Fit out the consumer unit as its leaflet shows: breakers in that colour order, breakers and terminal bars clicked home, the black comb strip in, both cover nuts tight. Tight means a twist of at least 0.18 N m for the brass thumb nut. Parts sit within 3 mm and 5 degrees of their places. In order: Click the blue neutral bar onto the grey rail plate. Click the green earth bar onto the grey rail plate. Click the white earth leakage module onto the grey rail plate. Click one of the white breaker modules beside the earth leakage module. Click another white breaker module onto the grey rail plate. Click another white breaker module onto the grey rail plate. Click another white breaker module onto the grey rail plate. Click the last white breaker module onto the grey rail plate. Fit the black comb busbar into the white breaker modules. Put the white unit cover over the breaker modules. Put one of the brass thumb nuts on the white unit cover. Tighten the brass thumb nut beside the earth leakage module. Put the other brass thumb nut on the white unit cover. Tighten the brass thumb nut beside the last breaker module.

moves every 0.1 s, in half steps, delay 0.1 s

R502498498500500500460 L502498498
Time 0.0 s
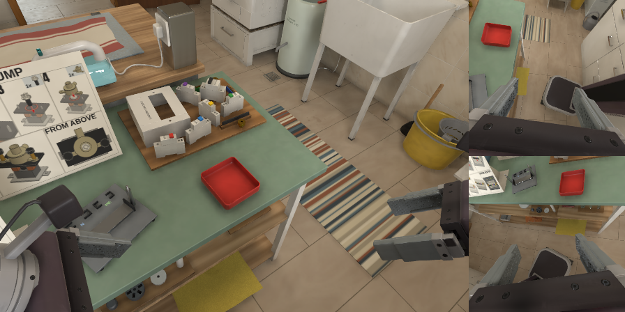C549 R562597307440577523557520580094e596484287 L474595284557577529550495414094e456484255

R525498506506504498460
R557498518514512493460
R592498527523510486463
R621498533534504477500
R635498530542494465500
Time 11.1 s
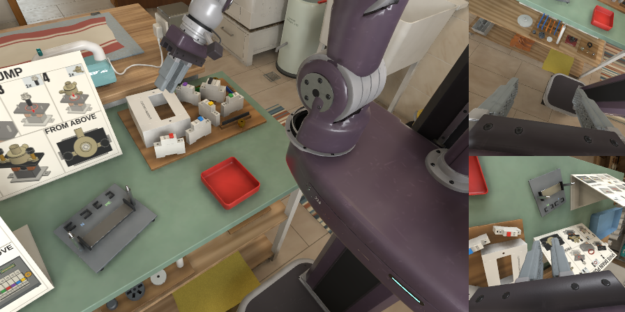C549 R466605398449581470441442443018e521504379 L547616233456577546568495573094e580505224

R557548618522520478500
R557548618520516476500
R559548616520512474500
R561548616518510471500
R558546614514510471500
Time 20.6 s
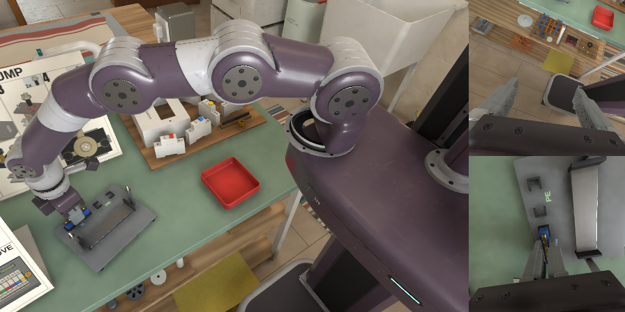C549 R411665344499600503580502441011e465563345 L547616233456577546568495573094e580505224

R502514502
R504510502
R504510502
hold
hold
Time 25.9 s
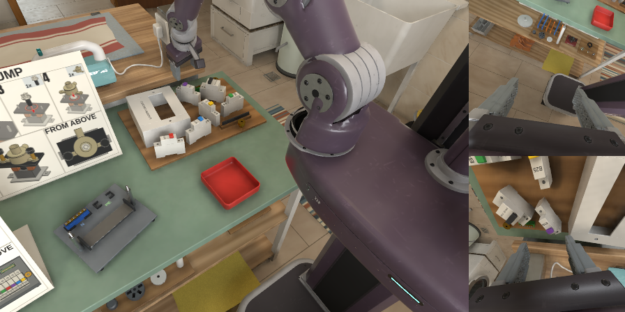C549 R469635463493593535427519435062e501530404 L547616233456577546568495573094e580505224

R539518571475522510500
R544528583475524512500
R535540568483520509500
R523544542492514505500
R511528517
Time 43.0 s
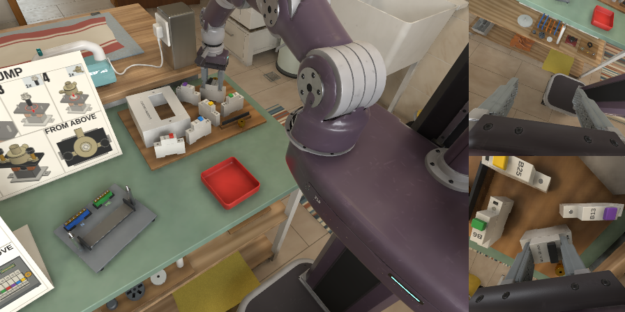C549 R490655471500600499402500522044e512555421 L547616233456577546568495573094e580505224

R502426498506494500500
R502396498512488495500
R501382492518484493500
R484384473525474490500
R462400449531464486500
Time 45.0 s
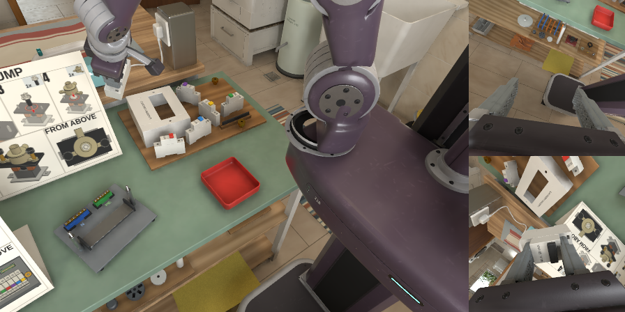C549 R438598399475580554481551416044e501503358 L547616233456577546568495573094e580505224

R472534392478448472500
R479538397476452474500
R483542399476454474500
R482546395474452472500
R482550389474450470500
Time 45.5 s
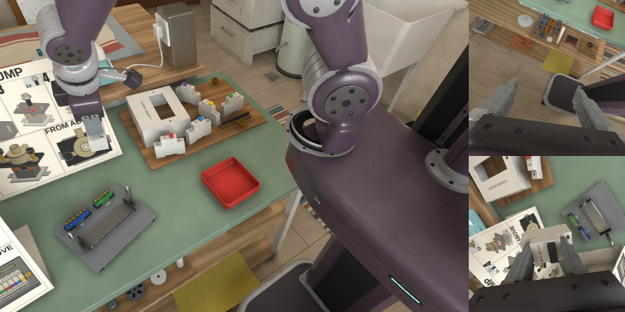C549 R430609367481595524540530413044e493506352 L547616233456577546568495573094e580505224

R480556385474450472500
R482560389476454476500
R483570397483458483500
R486584413487466489500
R492600448492480495500
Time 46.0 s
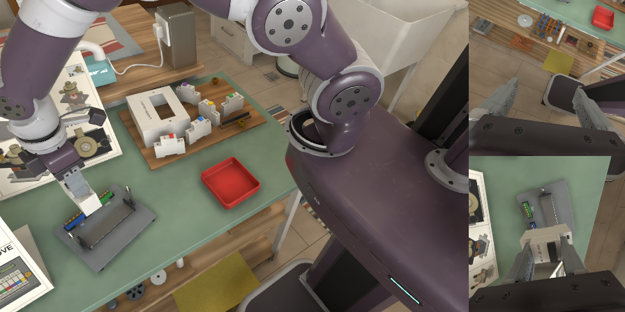C549 R425627337499600503577502436044e479521343 L547616233456577546568495573094e580505224

R499608482496492500500
R500596500
R500570504
R502536502
R502510502
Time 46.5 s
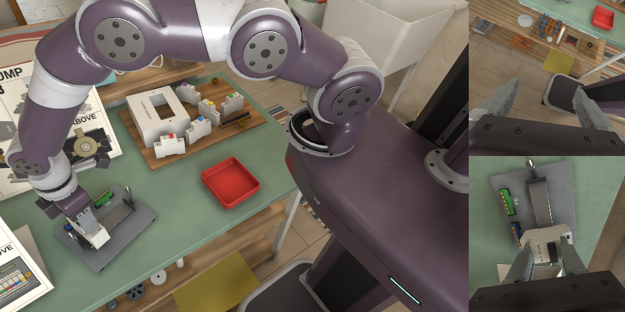C549 R424651333501600500581500441044e470540339 L547616233456577546568495573094e580505224

hold
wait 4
R502498502
hold
hold
R502496502
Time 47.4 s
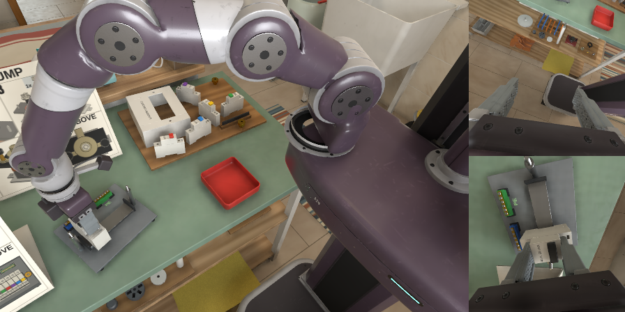C549 R424652333500600500580500441044e470541339 L547616233456577546568495573094e580505224

hold
R500498498502500500500
R496502494504500502500
R496504494504500502500
R500504498
R502504500
R502506500
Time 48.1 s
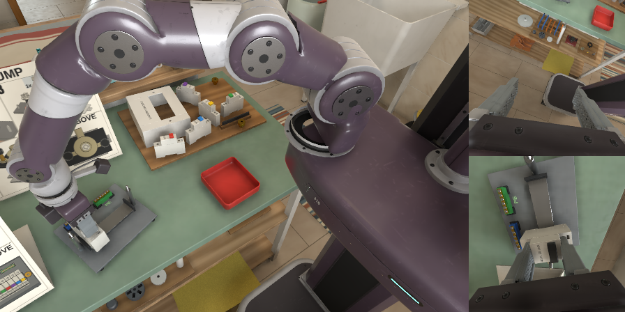C549 R423653332500600502580502440044e469543338 L547616233456577546568495573094e580505224

R502508500
R502508500
R502510502
R502510502
R502510502
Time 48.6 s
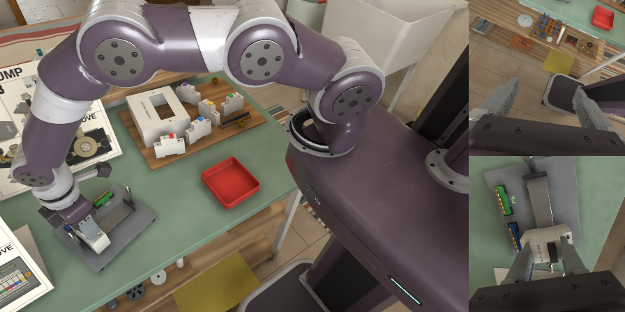C549 R424655332500600502580501441045e469545338 L547616233456577546568495573094e580505224

R502510502
hold
hold
R502502502
R502494502
R502492502
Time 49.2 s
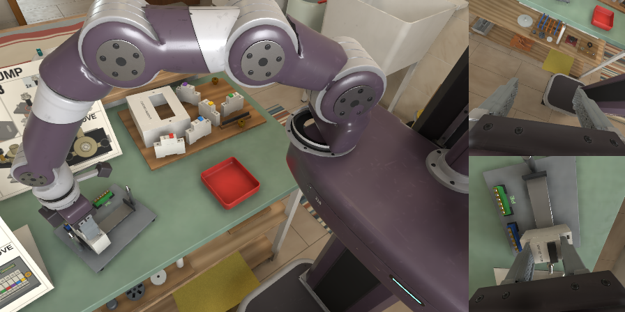C549 R424655332500600502580501441044e469546338 L547616233456577546568495573094e580505224

hold
hold
R500496502502500500514
R500496502502500500511
hold
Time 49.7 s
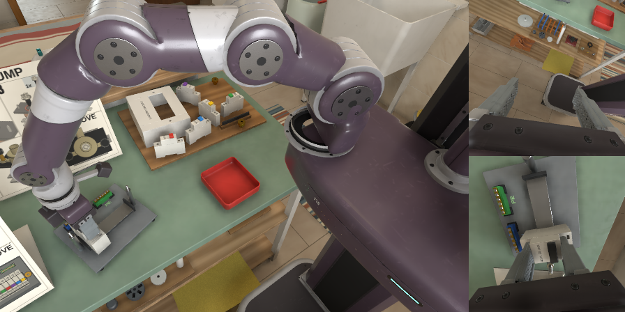C549 R424655332500600502580501441044e469545338 L547616233456577546568495573094e580505224

hold
R502502500500500500500
hold
hold
hold
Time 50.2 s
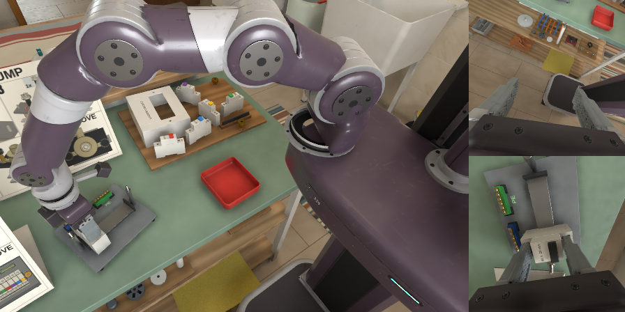C549 R423655332500600502580502440055e469545338 L547616233456577546568495573094e580505224

hold
R502462500
R504428506500502502500
R517416537504510506500
R531424572509520511507
R537450596515526519500
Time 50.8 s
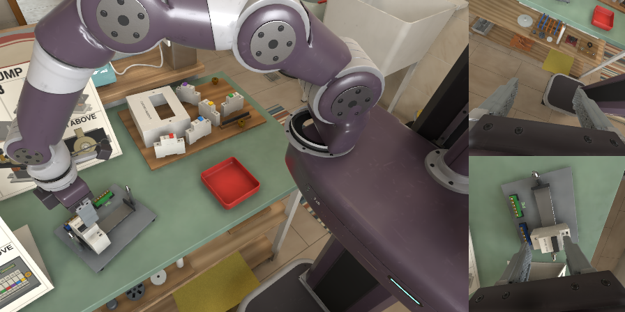C549 R425642338496600505577506436055e472534340 L547616233456577546568495573094e580505224

R537476600520528523500
R532490582518524521500
R524494560515520517500
R520496551515518515500
R519496547515516513500
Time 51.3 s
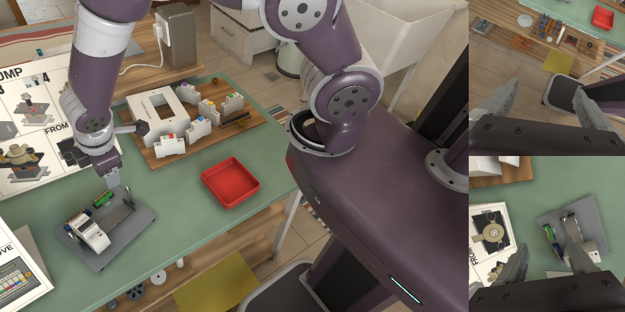C549 R433637359481596521558528424062e481523348 L547616233456577546568495573094e580505224

R520496549515516515500
R522494557517518517500
R531492572521524519500
R540492587524532520500e539518515 Le500498500
R554492604524540522500e538520523 Le500500498
